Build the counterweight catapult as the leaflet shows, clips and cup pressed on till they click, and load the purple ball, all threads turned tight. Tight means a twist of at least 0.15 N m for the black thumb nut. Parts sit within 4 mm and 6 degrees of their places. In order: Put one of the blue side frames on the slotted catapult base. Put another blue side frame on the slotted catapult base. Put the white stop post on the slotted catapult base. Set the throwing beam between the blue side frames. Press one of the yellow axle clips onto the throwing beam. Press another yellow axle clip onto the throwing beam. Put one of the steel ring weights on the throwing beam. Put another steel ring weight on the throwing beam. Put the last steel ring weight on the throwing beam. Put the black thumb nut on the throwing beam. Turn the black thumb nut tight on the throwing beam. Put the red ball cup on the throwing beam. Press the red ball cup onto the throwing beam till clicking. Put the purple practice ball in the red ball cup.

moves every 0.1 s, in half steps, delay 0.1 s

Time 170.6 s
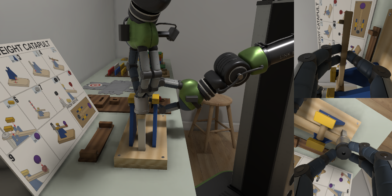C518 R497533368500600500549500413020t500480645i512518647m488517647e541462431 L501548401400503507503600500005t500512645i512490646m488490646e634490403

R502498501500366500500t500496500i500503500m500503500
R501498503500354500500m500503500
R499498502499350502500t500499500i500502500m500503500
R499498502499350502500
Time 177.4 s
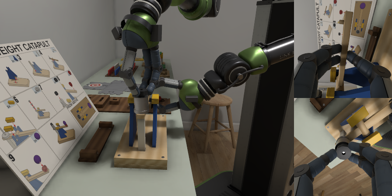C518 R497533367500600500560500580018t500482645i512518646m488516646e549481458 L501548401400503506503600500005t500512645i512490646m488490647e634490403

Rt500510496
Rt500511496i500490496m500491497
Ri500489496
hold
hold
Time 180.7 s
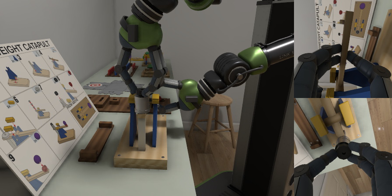C518 R497533368500600500592500461016t500483644i512517646m488514645e546471440 L501548401400504507504600500004t500512645i512491646m488491646e633490403

R500498504499544502500i500481492 Lm500519490
R501498503500544500500
R501498503500544500500
R501498503500544500500
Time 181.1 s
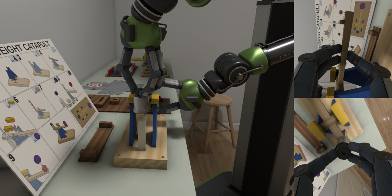C518 R497533368499600500581500441016t500483644i512517646m488515645e544468437 L501548401400503507503600500004t500512645i512491646m488491646e634490403

R501498503500536500500
R501498503500528500500
R503498503500520500500
R503498503500518500500
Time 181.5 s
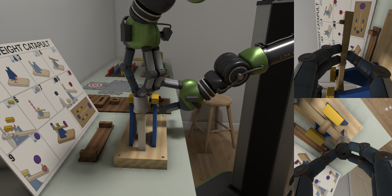C518 R497533368500600500568500427016t500482644i512517646m488515646e543465434 L501548401400503507503600500004t500512645i512491646m488491646e634490403

R503498503500518500500
R501498503500518500500
R501498503500516500500
R501498503500516500500
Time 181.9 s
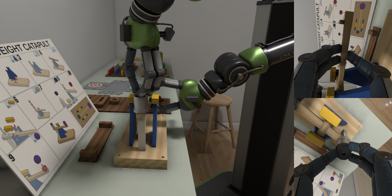C518 R497533368500600500562500421017t500482644i512517646m488515646e542464433 L501548401400503507503600500004t500512645i512491646m488491646e634490403

R503498503500516500500
R503498503500518500500
R501498503500518500500
R501498503500518500500
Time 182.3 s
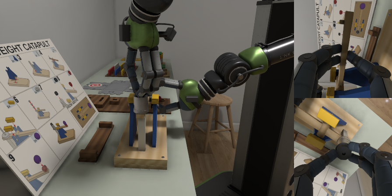C518 R497533368500600500556500417017t500482644i512517646m488516646e541462432 L501548401400503507503600500004t500512645i512491646m488491646e634490403

R501498503500516500500
R502498501500516500500
R503498503500516500500
R503498503500518500500
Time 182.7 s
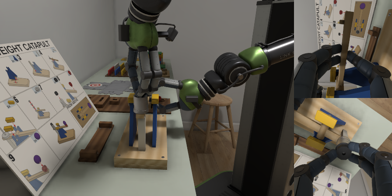C518 R497533368500600500549500413017t500482644i512517646m488516646e540461430 L501548401400503507503600500004t500512645i512491646m488491646e634490403

R503496503499518502500
R501496503500518500500
R501498503500518500500m500483493
R501498503500518500500
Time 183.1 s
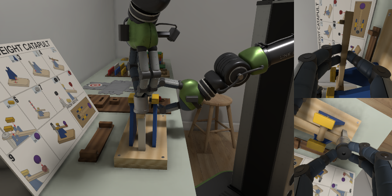C518 R497533368499600500541500409017t500482644i512517646m488516646e539460429 L501548401400503507503600500004t500512645i512491646m488491646e634490403

R501498503500518500500
R503498503500518500500
R503498503500516500500
R503498503500518500500
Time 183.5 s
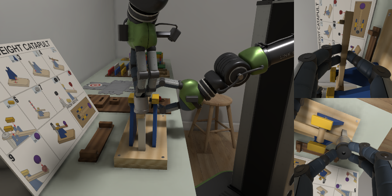C518 R497533368499600500533500406017t500482644i512517646m488516646e538458428 L501548401400503507503600500004t500512645i512491646m488491646e634490403

R503498503500526500500
R503498503500532500500m500485494
R503498503500528500500m500488495
hold
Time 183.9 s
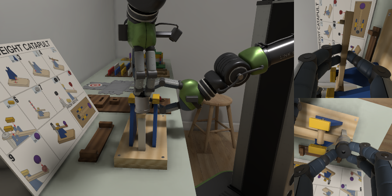C518 R497533368499600500521500402016t500482644i512517646m488512645e536456427 L501548401400503507503600500004t500512645i512491646m488491646e634490403

R503498503500510500500
hold
hold
Ri500480491m500489496
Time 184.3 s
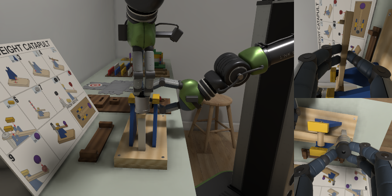C518 R497533368500600500516500401016t500482644i512517646m488512645e536455426 L501548401400503507503600500004t500512645i512491646m488491646e634490403

R501498503500494500500t500510496i500489496m500494498
R503498503500478500500t500499500i500499500m500499500
R504498502500448500500t500498500i500501500m500501500 Lt500480490i500516493m500518491
R504498502500410500500t500498500i500503500m500502500
